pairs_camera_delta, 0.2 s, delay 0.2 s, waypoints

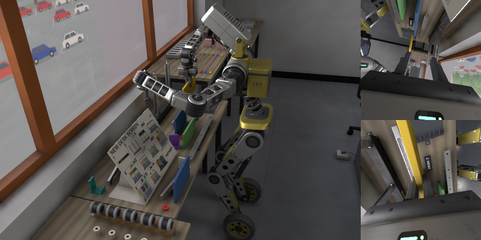R 54 -218 2031, 8 84 54, 93 13 -34, 11. L -123 -151 1685, 27 18 95, -95 -12 29, 48. Base. Camera 1055, -4 -87 -50

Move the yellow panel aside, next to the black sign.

R: position x=+62 y=+56 z=-3 rotation rx=-0.2 ry=+0.2 rz=-0.3 grip=-11 | L: position x=+0 y=+0 z=+1 rotation rx=-0.4 ry=-0.3 rz=-0.3 | base forward=+0 left=+0 turn_left=+0.0
